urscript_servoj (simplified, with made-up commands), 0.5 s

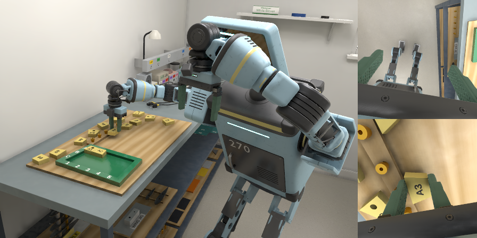R joints -40 65 78 96 -98 98 -33, 246 -689 897, 0 0 -100, -25 97 0, 36. L joints 150 1 -73 69 -65 115 -101, 430 -35 1225, 1 0 -100, 0 -100 0, 110. Torso joints 380. Base. Camera 1066 452 1513, -70 -61 -37, -67 74 6
right: servoj([-0.6934, 1.1348, 1.3630, 1.6831, -1.7076, 1.7139, -0.5738])
right: rq_move(172)
left: servoj([2.6183, 0.0102, -1.2703, 1.1996, -1.1349, 2.0134, -1.7713])
left: rq_move(0)
set_torso([0.380])
set_base([0.000, 0.000, 0.0000])

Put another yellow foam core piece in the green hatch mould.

right: servoj([-0.6505, 1.2276, 1.3732, 1.7884, -1.6559, 1.7926, 0.0191])
right: rq_move(174)
left: servoj([2.6180, 0.0098, -1.2707, 1.1984, -1.1354, 2.0135, -1.7724])
set_base([0.000, 0.000, 0.0003])
